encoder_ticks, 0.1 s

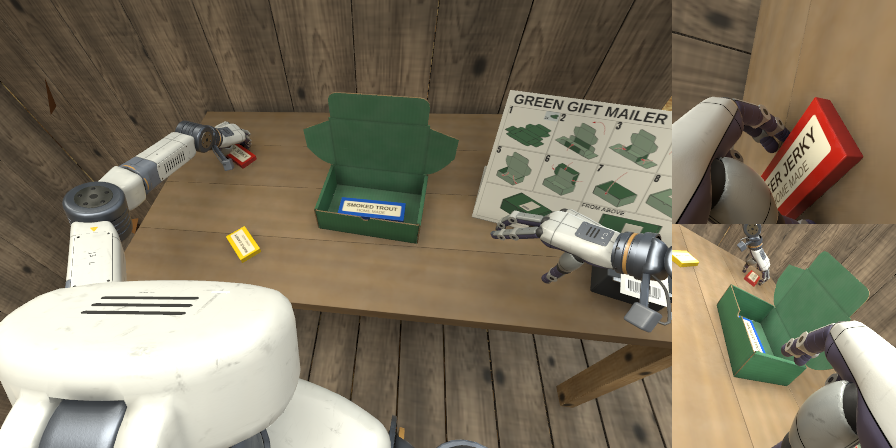R joints 80 94 -72 112 141 -54 -55, 447 -322 983, 21 36 -91, 44 79 42, 96, tips 15 -10 124, 24 103 125, 6 103 125, -10 40 66, -22 40 59. L joints 91 42 -110 47 98 -28 -31, 786 453 817, 27 39 -88, -87 49 -5, 71, tips 15 -4 125, 23 -92 126, 6 -89 125, -10 -40 66, -21 -39 59. Torso joints 565. Base. Camera 62 -140 1533, 56 23 -80, 25 -96 -10
2964,3116,1229,3325,3647,1432,1421,96,15,-10,124,24,103,125,6,103,125,-10,40,66,-22,40,59,3081,2525,792,2582,3160,1724,1697,71,15,-4,125,23,-92,126,6,-89,125,-10,-40,66,-21,-39,59,565,0,0,2048

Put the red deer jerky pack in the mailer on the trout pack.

2964,3116,1229,3325,3647,1432,1421,96,16,-10,123,24,102,125,6,103,125,-10,40,66,-21,39,59,3081,2525,792,2582,3160,1725,1698,64,15,-8,125,23,-89,126,6,-84,125,-10,-39,65,-21,-39,59,565,0,0,2048
